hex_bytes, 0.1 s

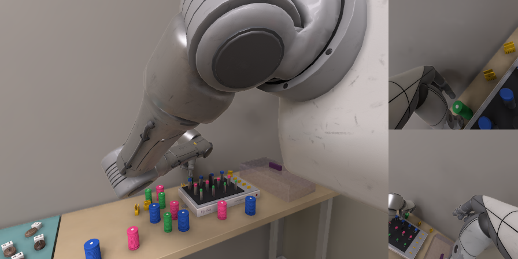R 247 -64 778, 0 100 0, -43 0 90, 104, tips 9 -10 133, 25 112 135, 7 113 135, -11 113 131. L -29 398 892, 0 100 0, 14 0 -99, 22, tips 14 -24 134, 17 -78 136, 7 -47 80, -11 -44 71. Base. Camera 466, -1 21 98, 100 2 0

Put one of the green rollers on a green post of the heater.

8008008008008008000008008008008008008008008008008008008007FC7FE81C800800800C85800800800800800800800800800800800800800800800
